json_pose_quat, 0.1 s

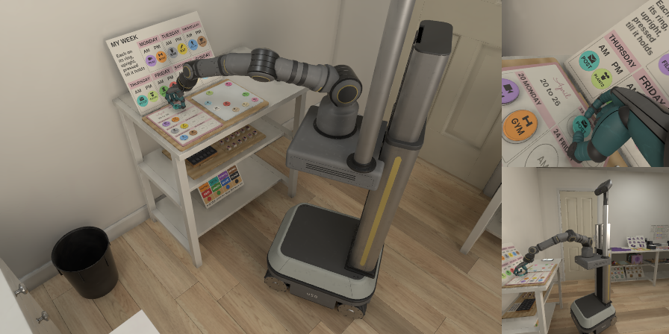R 682 36 26, 0 0 -100, 98 -17 0, 15, tips 14 19 91, 14 56 92, 5 37 55. Base. Camera -86 1085 877, 29 -67 -68, -92 -39 -1
{"arm": {"position": [0.682, 0.036, 0.026], "rotation": [0.001, -0.766, -0.643, 0.000], "gripper": 0.015, "thumb": [0.014, 0.019, 0.091], "index": [0.014, 0.056, 0.092], "middle": [0.005, 0.037, 0.055]}, "base": [0.000, 0.000, 0.000]}

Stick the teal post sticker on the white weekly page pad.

{"arm": {"position": [0.683, 0.037, 0.021], "rotation": [0.001, -0.770, -0.638, 0.000], "gripper": 0.000, "thumb": [0.014, 0.021, 0.090], "index": [0.015, 0.051, 0.090]}}
